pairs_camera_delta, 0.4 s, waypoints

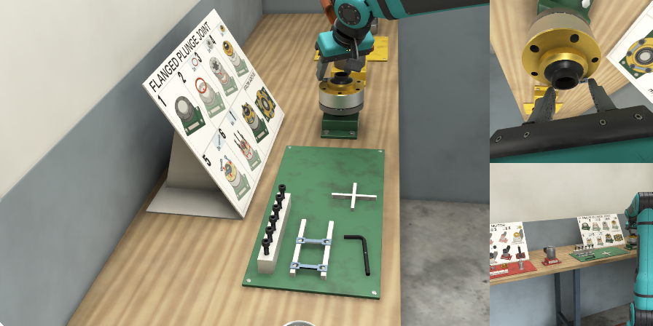R 201 -207 1296, -9 47 88, -95 22 -21, 57. Camera 1427, -8 -85 -51

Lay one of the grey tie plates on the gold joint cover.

position x=+0 y=+1 z=+1 grip=+10
